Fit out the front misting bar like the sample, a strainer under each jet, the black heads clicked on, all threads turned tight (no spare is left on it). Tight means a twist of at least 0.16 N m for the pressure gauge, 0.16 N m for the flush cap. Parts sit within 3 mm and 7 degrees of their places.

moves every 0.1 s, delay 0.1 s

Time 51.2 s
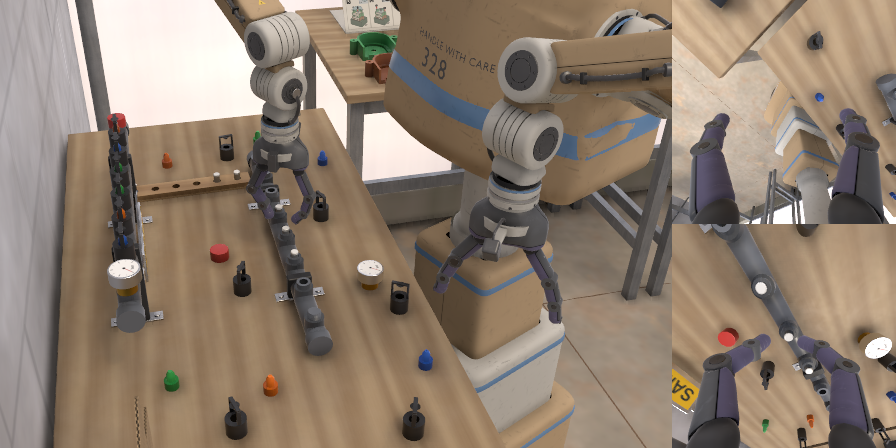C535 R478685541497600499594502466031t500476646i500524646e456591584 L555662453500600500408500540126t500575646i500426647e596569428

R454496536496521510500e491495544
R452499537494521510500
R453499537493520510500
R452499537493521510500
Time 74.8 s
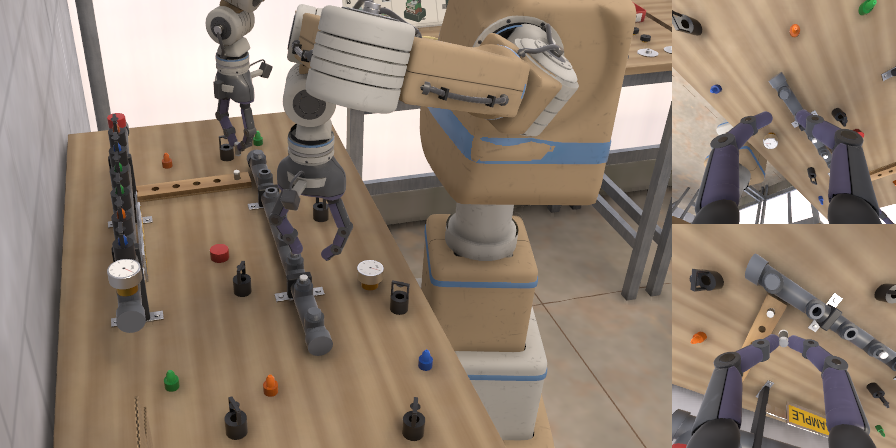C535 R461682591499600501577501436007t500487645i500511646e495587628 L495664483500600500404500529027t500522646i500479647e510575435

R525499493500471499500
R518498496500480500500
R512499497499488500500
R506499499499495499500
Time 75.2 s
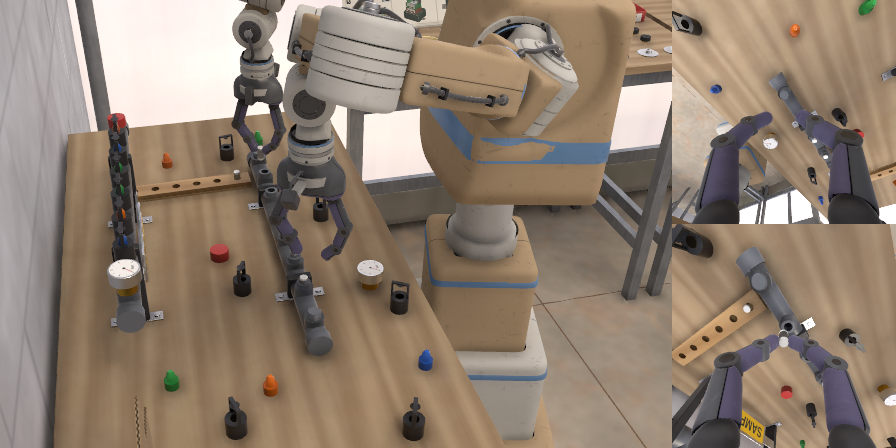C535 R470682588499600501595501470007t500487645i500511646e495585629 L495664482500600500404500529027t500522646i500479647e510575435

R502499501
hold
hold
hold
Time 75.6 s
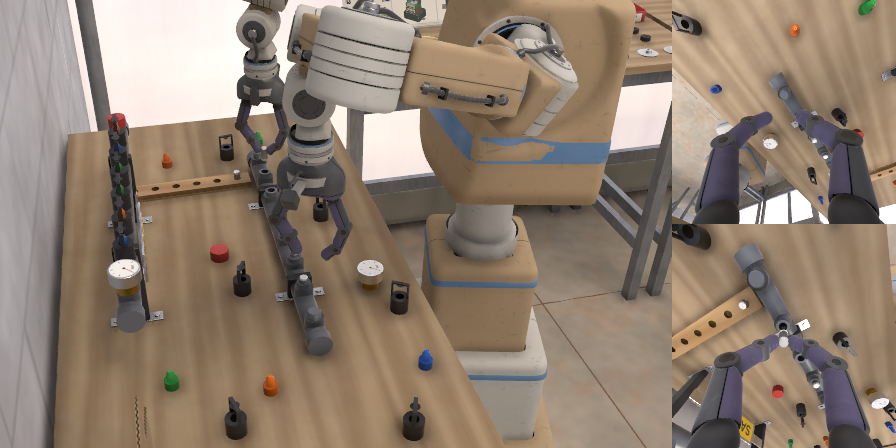C535 R470682588500600500596500472007t500487645i500511646e495585629 L495664483500600500404500529027t500522646i500479647e510575435

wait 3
R501506502
R501512502500499500500
R501512501
R501508501
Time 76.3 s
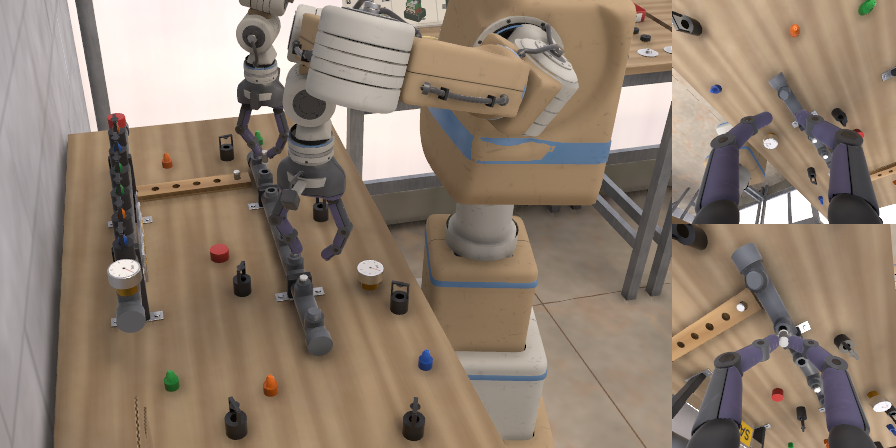C535 R470686588500600500596500472007t500487645i500511646e495588628 L495664483500600500404500529027t500522646i500479647e510575435

R502507501500500501500
R501507501
R501508501e499503495
R502509501e499504495
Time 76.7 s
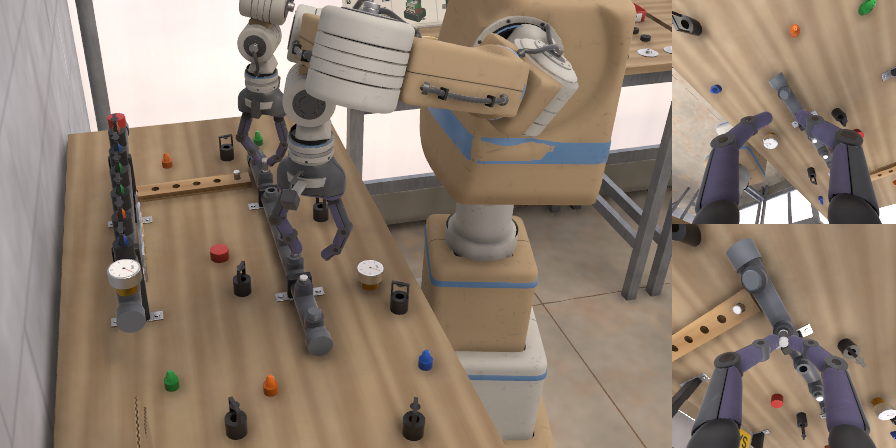C535 R470689588500600500596500472007t500487645i500511646e494590628 L495664483500600500404500529027t500522646i500479647e510575435

R502505501e499504497
R501501501e499504499
hold
hold
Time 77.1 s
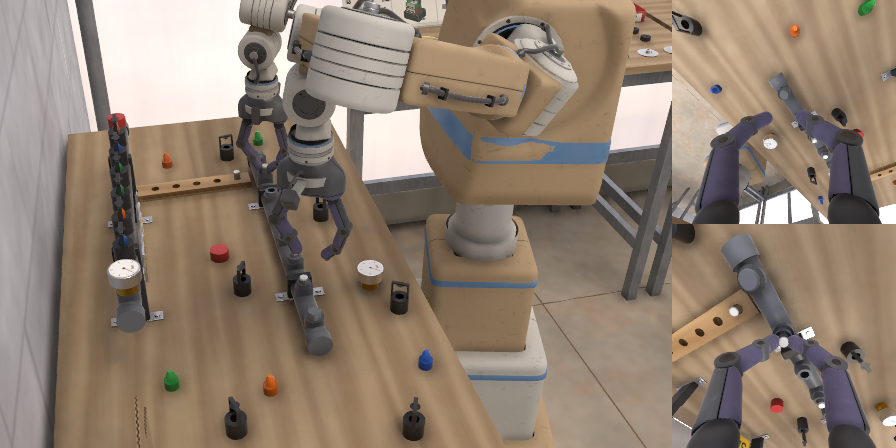C535 R470692588500600500596500472007t500487645i500511646e494591627 L495664482500600500404500529027t500522646i500479647e509574435

Rt500508497i500489495
Rt500503499i500496499
Rt500499500i500501500
Rt500497500i500503500
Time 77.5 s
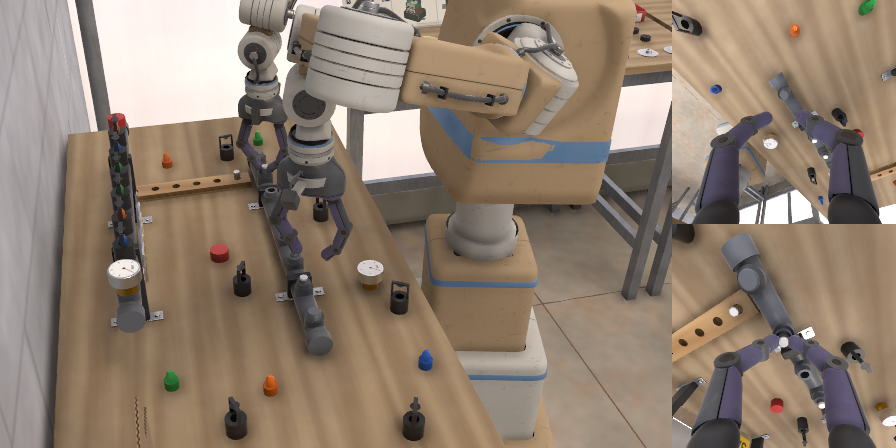C535 R470692588500600500596500472009t500487646i500512646e494591627 L495664482500600500404500529027t500522646i500479647e509574435

Rt500495500i500505500
Rt500489500i500511500
Rt500491500
Rt500495500i500507500
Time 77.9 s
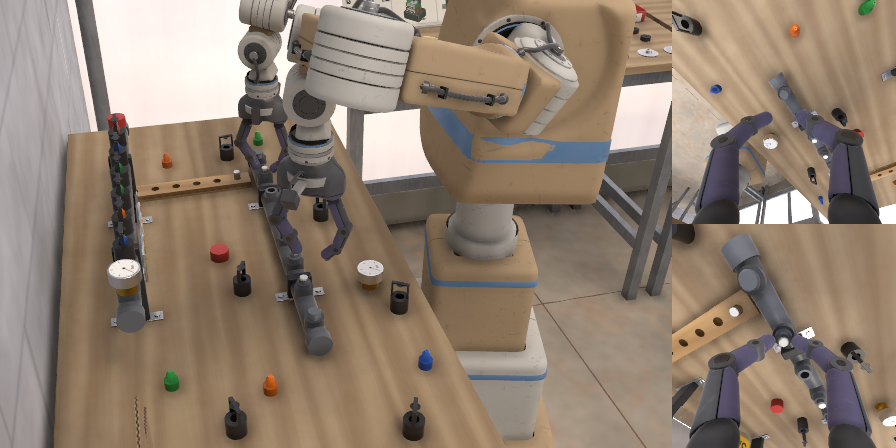C535 R470692588500600500596500472027t500477646i500521646e494591627 L495664483500600500404500529027t500522646i500479647e509574435

Rt500499500
hold
R501497501
R501490501500502500500
R499483502500505500500
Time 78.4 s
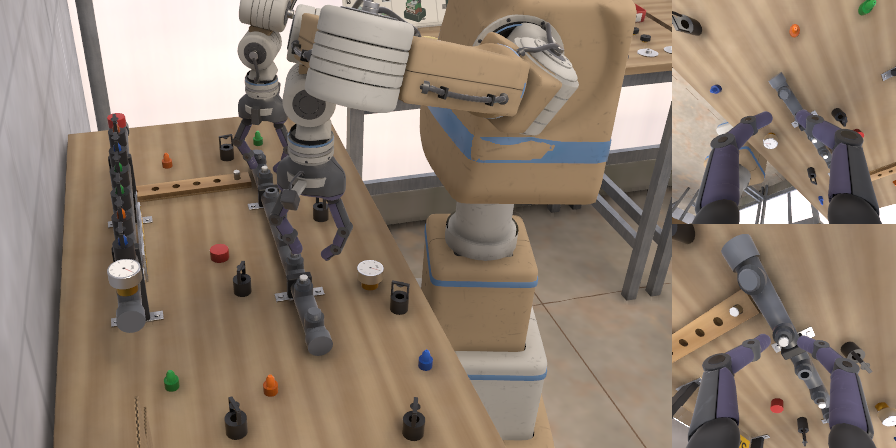C535 R470691588500600500596500472031t500476646i500523646e494590628 L495664483500600500404500529027t500522646i500479647e509574435

R494486506500515500500
R488493510500526500500
R485498513500531500500 L501499501
R484499514500534500500
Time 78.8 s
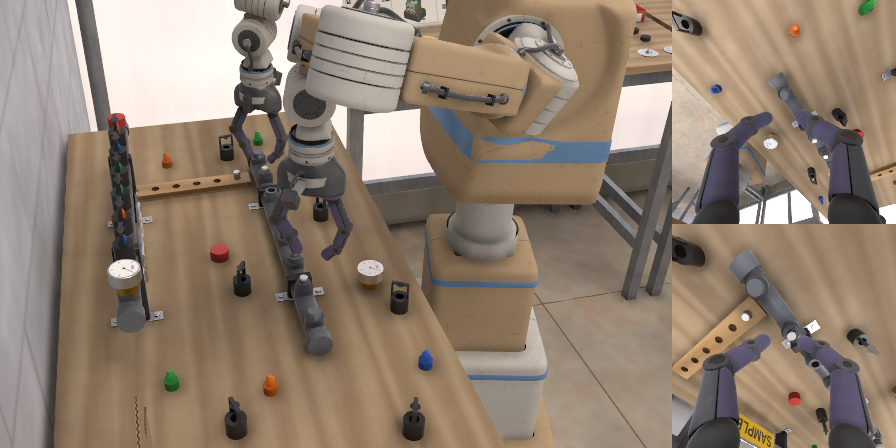C535 R466687591500600500585501447031t500476646i500523646e494590630 L495664483500600500404500529027t500522646i500479647e509574435

R484500513500534500500
R484502513500535500500
R485508512500532500500
R487514511500528500500
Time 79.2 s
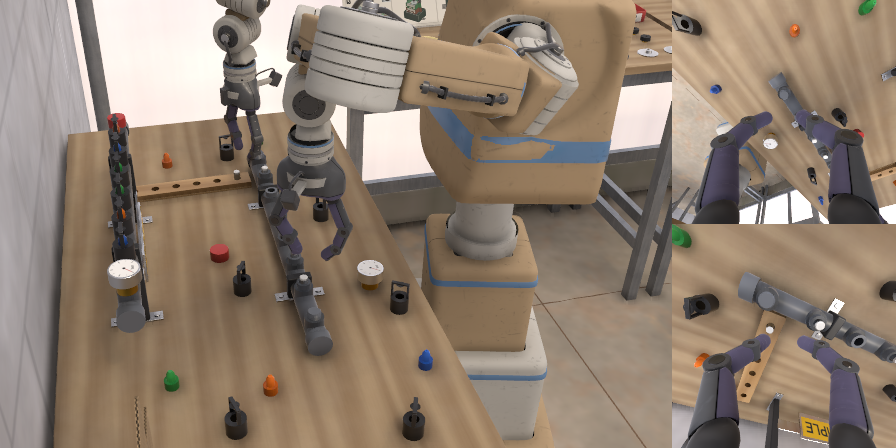C535 R459688597500600500548500412031t500476646i500523646e494595630 L495665483500600500404500529027t500522646i500479647e509574435

R492519507500519501500
R497518503500508501500
R500510502
R502502501
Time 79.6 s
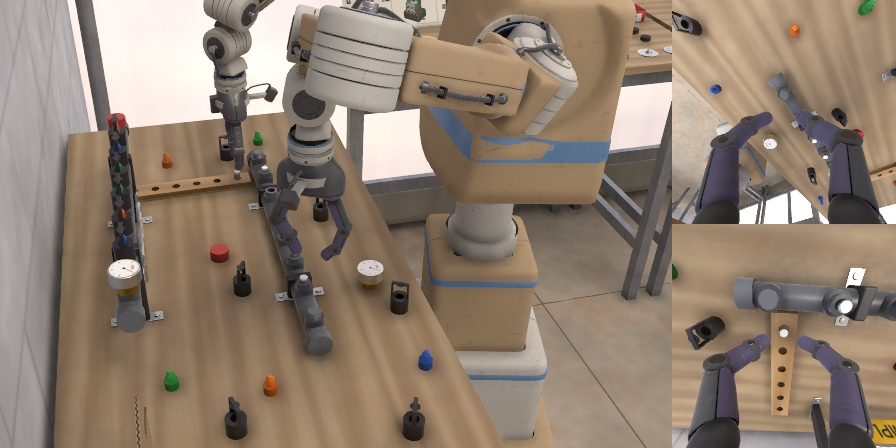C535 R455696599501600500526500403031t500476646i500523646e493601629 L495665483500600500404500529027t500522646i500479647e509574435

hold
hold
R501504501t500505500i500495500
R502509500
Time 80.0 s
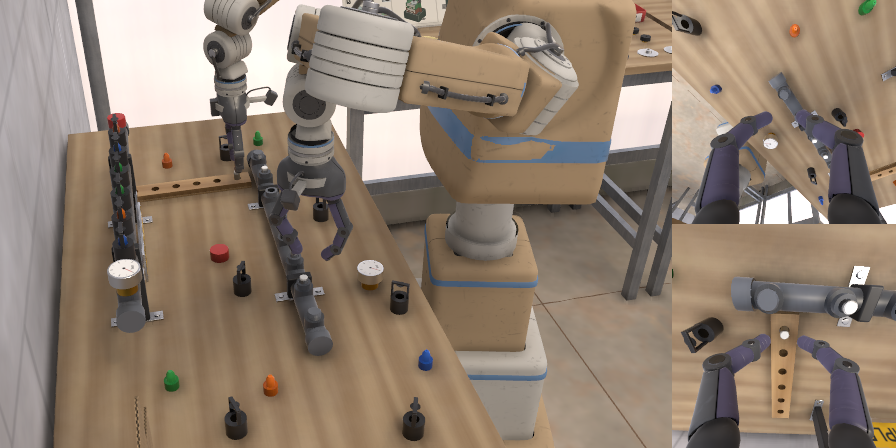C535 R455696599500600500526500403031t500476646i500523646e493601629 L495665483500600500404500529027t500522646i500479647e509574435

R502511500
R501509500t500505500i500495500
R501505500i500495500
R502501501t500504500
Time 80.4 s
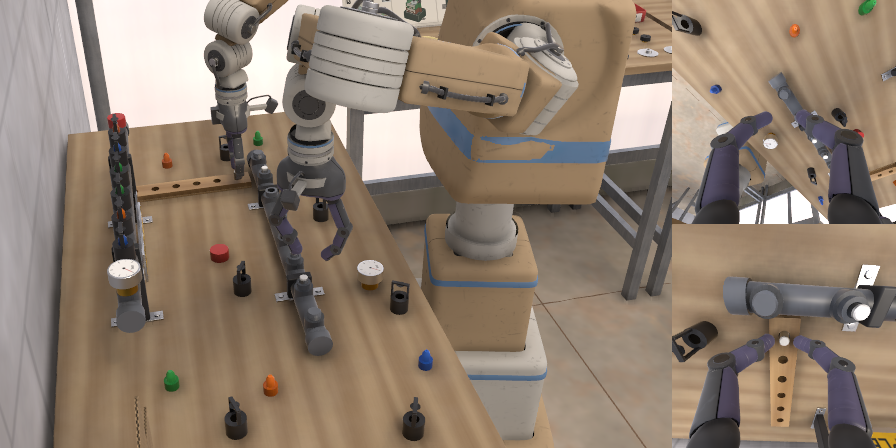C535 R455701599500600500526500403019t500482646i500518646e493604628 L495665483500600500404500529027t500522646i500479647e509574435

R502499501t500504500i500495500
Rt500504500i500495500
Rt500504500i500495500
R502497501t500501500i500499500
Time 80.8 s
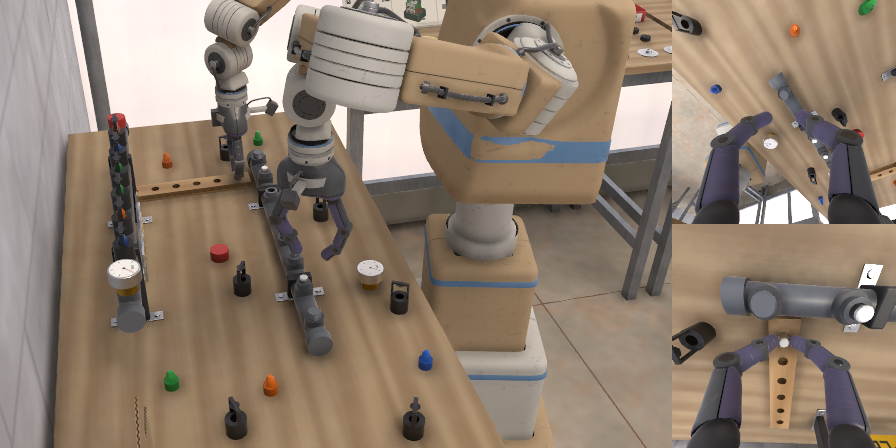C535 R455701599500600500526500403010t500486646i500513647e493604628 L495665483500600500404500529027t500522646i500479647e509574435

R502489501t500504498i500493497e500491499
R502478499500499500500t500508496i500487494
R506464493500493500500t500511495i500484492
R512457486500485500500t500510496i500485493
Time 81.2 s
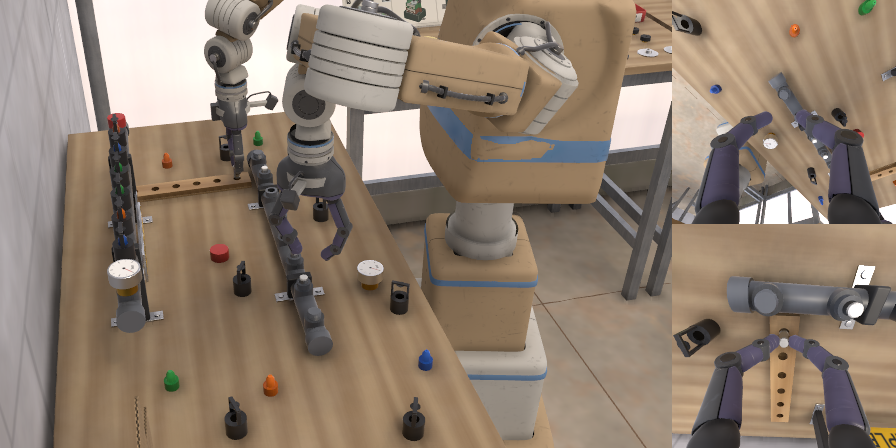C535 R456695598500600500528500404008t500488646i500512646e493597629 L495665483500600500404500529027t500522646i500479647e509574435

R518465477500475500500t500510496i500485493
R523478470500467500500i500485494
R525490467500464499500
R525497467500464499500
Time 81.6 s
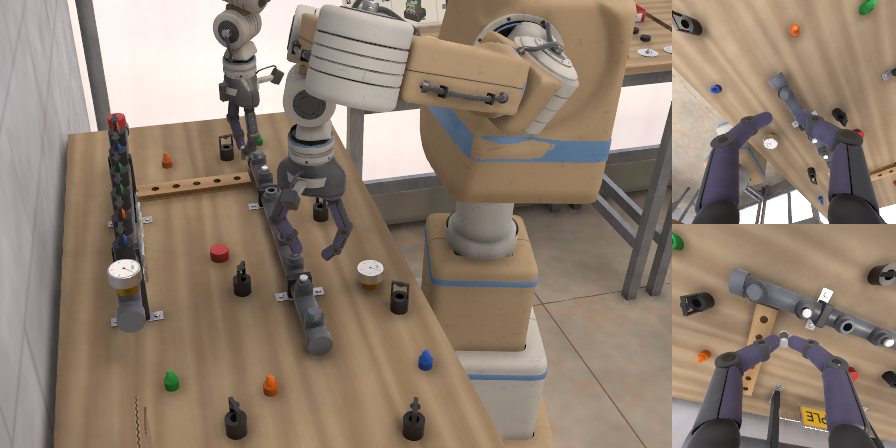C535 R463682587499600500563501423007t500488645i500512646e494589625 L495665483500600500404500529027t500522646i500479647e509574435

R523499469500466500500e501491476
R522499471500468500500e501493477
R518498478500475500500e501496482
R512499486499484499500
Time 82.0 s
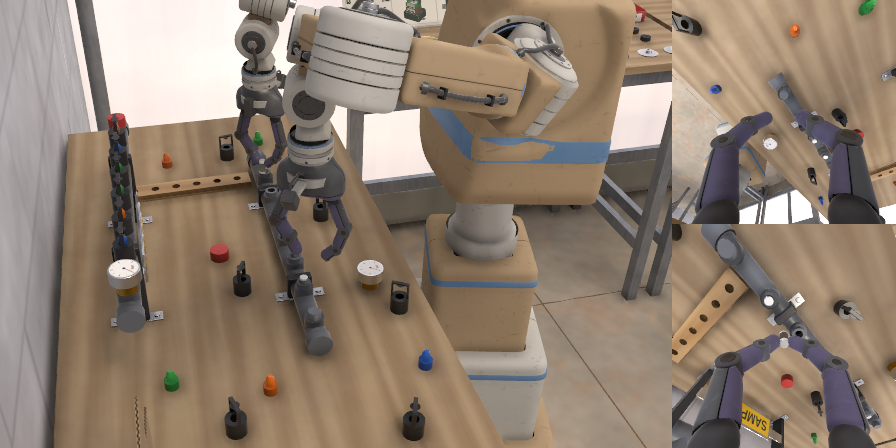C535 R472682574499600501592501462007t500488645i500512646e494586616 L495664482500600500404500529027t500522646i500479647e509574435

R506499493499492499500
R502499499
hold
hold
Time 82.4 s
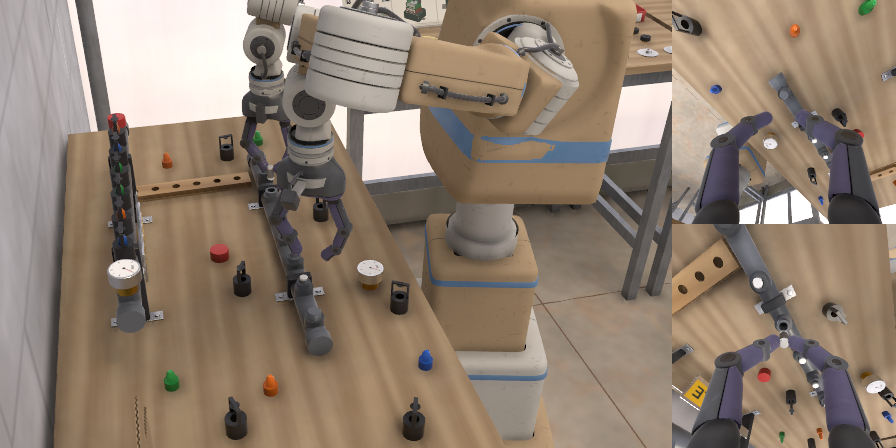C535 R474682571500600500596500472007t500488645i500512646e494586615 L495665483500600500404500529027t500522646i500479647e509574436

R502506502500500501500
R502512502
R501512502
R501509502
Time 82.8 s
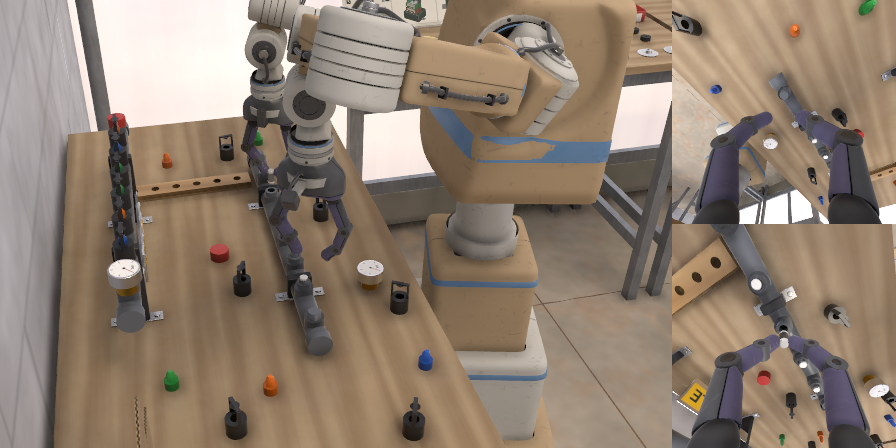C535 R475686571500600500596500472007t500488645i500512646e494588615 L495665482500600500404500529027t500522646i500479647e509574435

R502508501
R502507501
R501508501
R501509501
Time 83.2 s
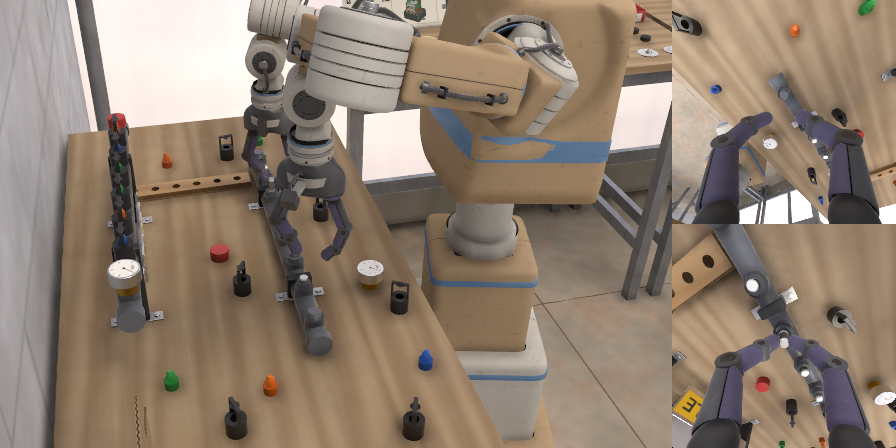C535 R475690572500600500596500472007t500488645i500512646e493591614 L495665482500600500404500529027t500522646i500479647e509574435

R501505501
hold
hold
R501499501
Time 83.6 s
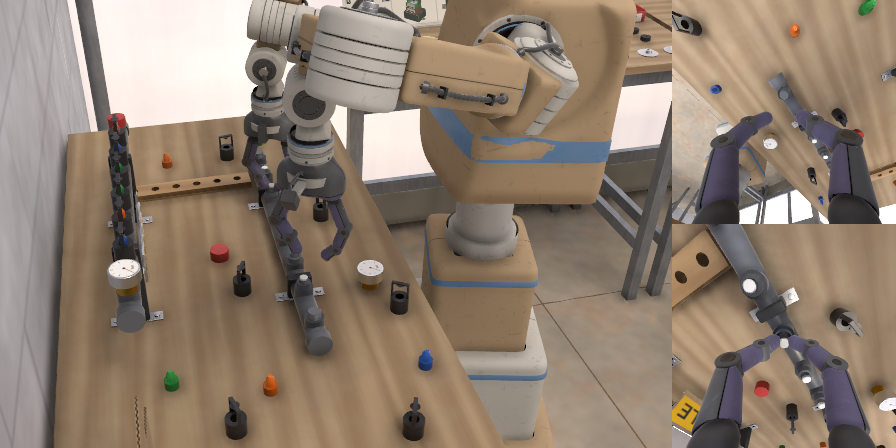C535 R474692571500600500596500472007t500488645i500512646e493592614 L495665482500600500404500529027t500522646i500479647e509574435

Rt500507497i500488495
Rt500503499i500496499
Rt500499500i500501500
Rt500497500i500503500
Rt500495500i500506500
Rt500482500i500518500
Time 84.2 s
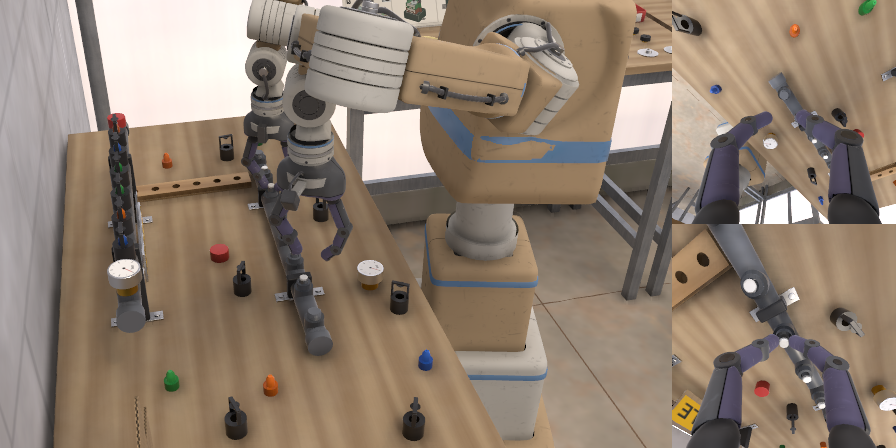C535 R474692571500600500596500472012t500485646i500514646e493592614 L495665482500600500404500529027t500522646i500479647e509574435

Rt500484500
Ri500513500
Ri500505500
hold
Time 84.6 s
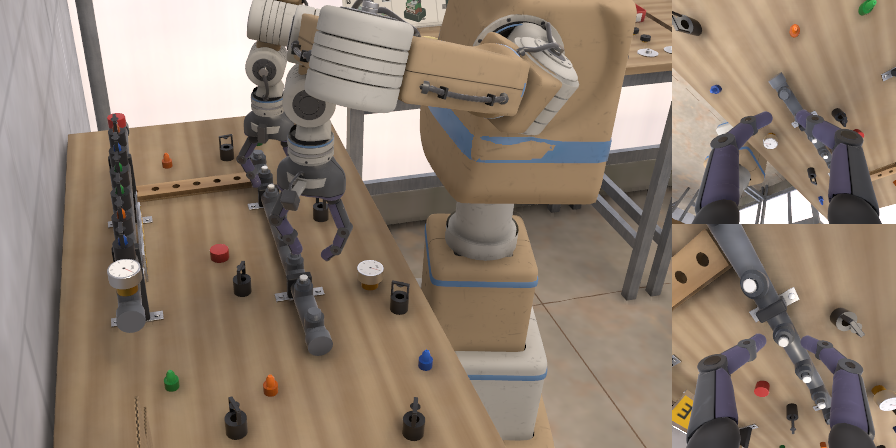C535 R474692571500600500596500472044t500469646i500530647e493592614 L495665482500600500404500529027t500522646i500479647e509574435

R501497501
R501490502
R503483505500499500500
R510483519500494500500
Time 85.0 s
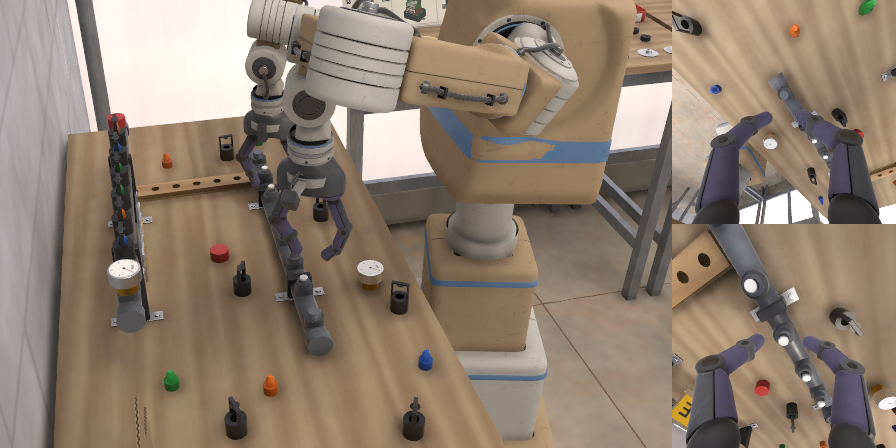C535 R474689572499600500596501472045t500469646i500530647e494590615 L495665482500600500404500529027t500522646i500479647e509574435

R517487534500489500500
R522493546500486500500
R525498551500485500500e509488545
R526499553500484499500e512492545
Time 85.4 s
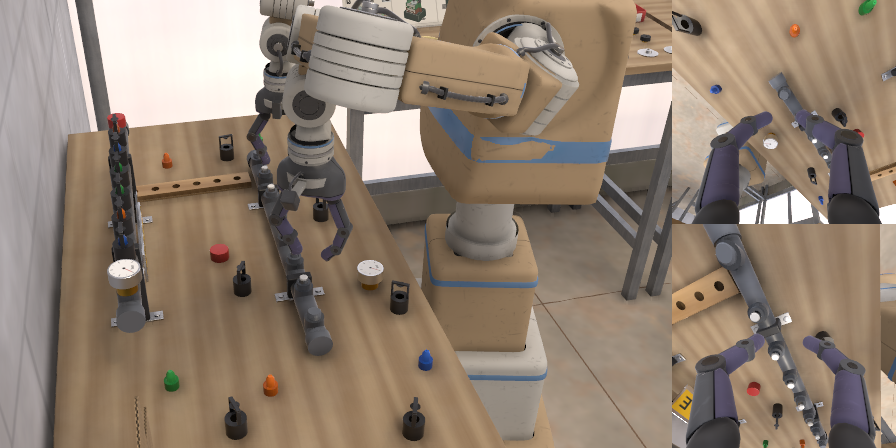C535 R482685587499600500599501489045t500469646i500530647e496584633 L495665483500600500404500529027t500522646i500479647e509574435

R526499552501484499500e515495547
R526500553501484499500e519502551
R524504550500484500500e522511550
R520515540500487500500e519524543
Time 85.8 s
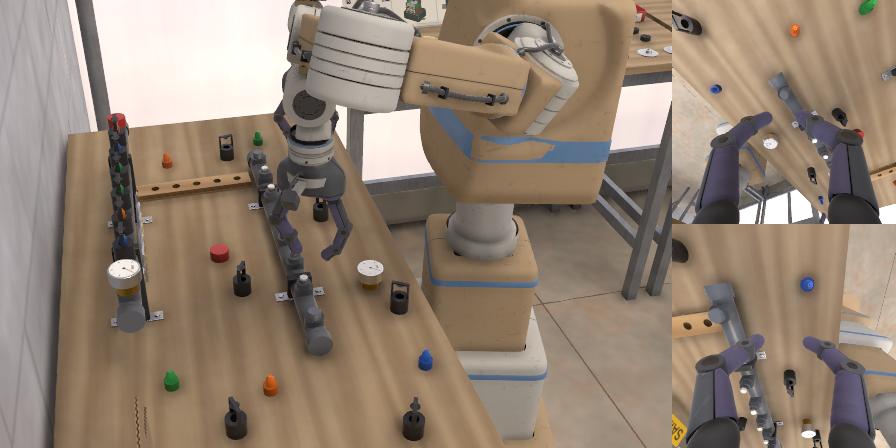C535 R493686610499600500599501513045t500469646i500530647e505585656 L495665482500600500404500529027t500522646i500479647e509574435

R514525527501492499500e510530524
R507525514501496499500e503524510
R503519505e499515502
R501510500
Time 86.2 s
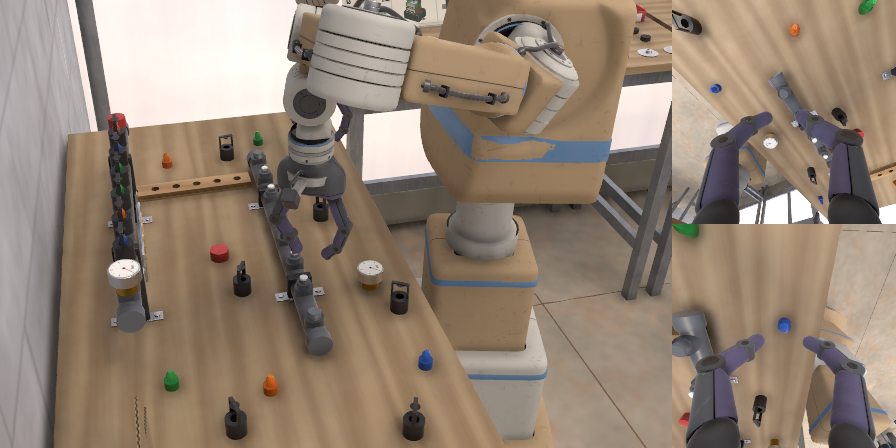C535 R497695620500600500597500524045t500469646i500530647e507595663 L495664483500600500404500529027t500522646i500479647e509574435

R501502499500500501500
hold
hold
hold
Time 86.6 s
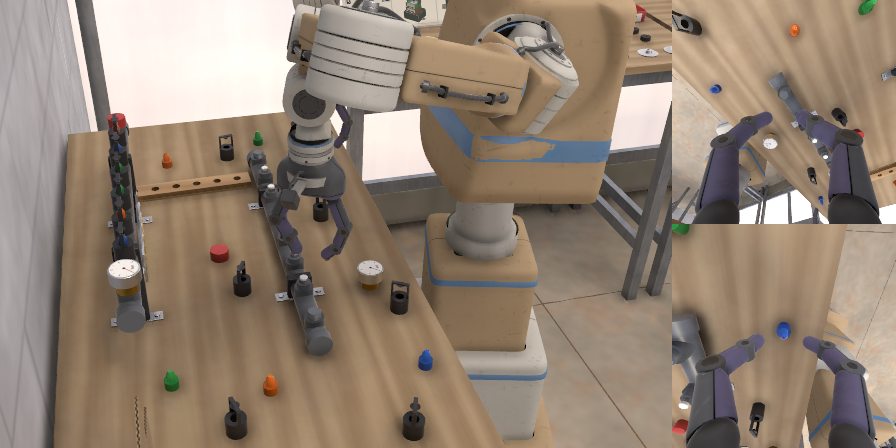C535 R497697620499600500597501524045t500469646i500530647e507596663 L495665483500600500404500529027t500522646i500479647e509574435

hold
R501498499
R501498498
hold
hold
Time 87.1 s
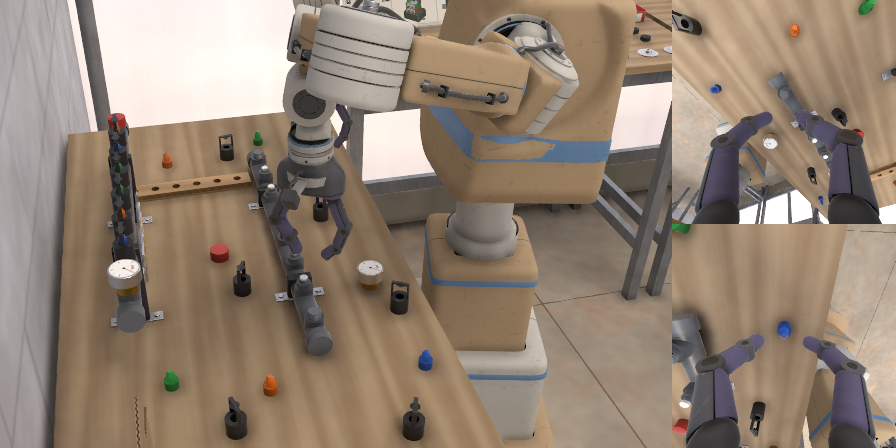C535 R497697619499600500597501524045t500469646i500530647e507595662 L495665483500600500404500529027t500522646i500479647e509574435

hold
R500507501t500504500i500495500e499511499
R500516502500500499500e499519500 Le499501501
R501518501t500504500i500495500e499519498
R501516500t500504500i500495500
